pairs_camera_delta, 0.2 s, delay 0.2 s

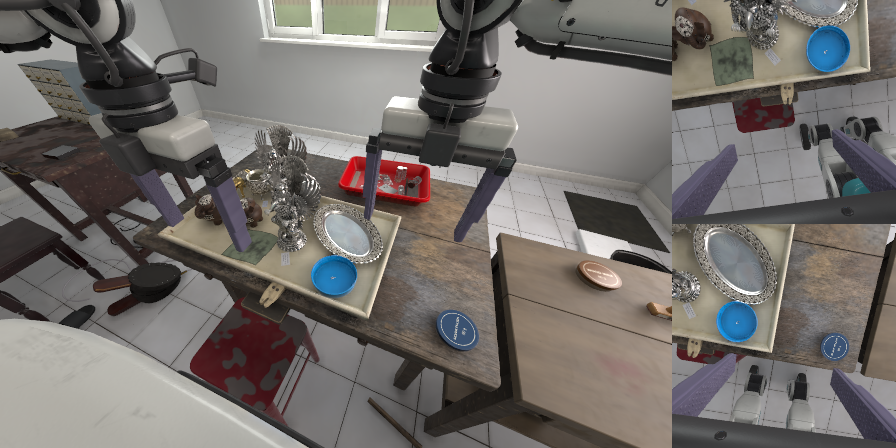R 120 -6 365, 1 70 71, 93 25 -25, 128. L -203 7 363, 0 72 69, 92 26 -28, 128. Camera 545, 0 -72 -69

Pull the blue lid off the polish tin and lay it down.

R: position x=+55 y=+62 z=+30 rotation rx=+7.2 ry=-4.5 rz=-6.2 | L: position x=+0 y=+0 z=+0
